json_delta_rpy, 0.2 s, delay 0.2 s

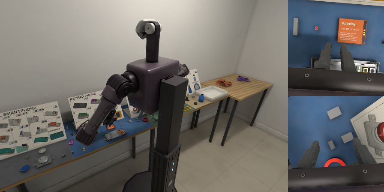R 332 -193 875, 24 35 -91, 83 -56 0, 63. L 400 97 864, 37 -10 -92, -25 -97 0, 16. Base. Camera -496 679 1667, 59 -67 -45, -74 -67 2

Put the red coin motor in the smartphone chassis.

{"left": {"position": {"x": 17.5, "y": 10.2, "z": -7.9}}}
